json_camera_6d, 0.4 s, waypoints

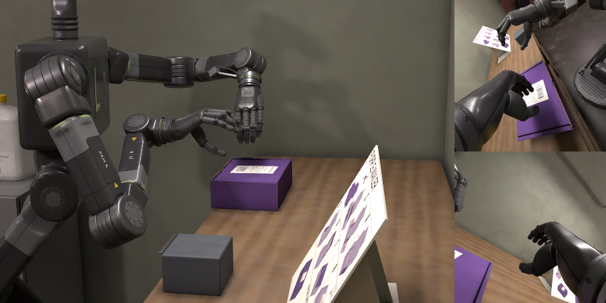R 5 -28 1730, 83 55 -7, 51 -80 -32, 59, tips 15 10 124, 21 84 126, 4 84 126, -12 84 122, -27 85 109. L 44 -38 1948, 2 98 18, 10 -18 98, 34, tips 15 -22 125, 21 -71 125, 3 -71 125, -12 -72 122, -27 -74 109. Base. Camera 1398, -2 -97 -22
{"right": {"position": [0.005, -0.028, 1.730], "rotation": [0.228, -0.228, 0.946, 0.506, -0.803, -0.316], "gripper": 0.059, "thumb": [0.015, 0.010, 0.124], "index": [0.021, 0.084, 0.126], "middle": [0.004, 0.084, 0.126], "ring": [-0.012, 0.084, 0.122], "little": [-0.027, 0.085, 0.109]}, "left": {"position": [0.044, -0.038, 1.948], "rotation": [-0.995, 0.003, 0.099, 0.096, -0.182, 0.979], "gripper": 0.034, "thumb": [0.015, -0.022, 0.125], "index": [0.021, -0.071, 0.125], "middle": [0.003, -0.071, 0.125], "ring": [-0.012, -0.072, 0.122], "little": [-0.027, -0.074, 0.109]}, "base": [0.000, 0.000, 0.000]}

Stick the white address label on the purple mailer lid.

{"right": {"position": [0.005, -0.027, 1.730], "rotation": [0.229, -0.227, 0.947, 0.506, -0.803, -0.315], "gripper": 0.060, "thumb": [0.015, 0.009, 0.124], "index": [0.021, 0.085, 0.126], "middle": [0.004, 0.085, 0.125], "ring": [-0.012, 0.084, 0.122], "little": [-0.027, 0.087, 0.109]}, "left": {"position": [0.069, -0.083, 2.034], "rotation": [-0.993, 0.047, -0.110, -0.115, -0.100, 0.988], "gripper": 0.034, "thumb": [0.015, -0.022, 0.124], "index": [0.021, -0.071, 0.126], "middle": [0.003, -0.071, 0.125], "ring": [-0.012, -0.073, 0.122], "little": [-0.027, -0.074, 0.109]}, "base": [0.000, 0.000, 0.000]}
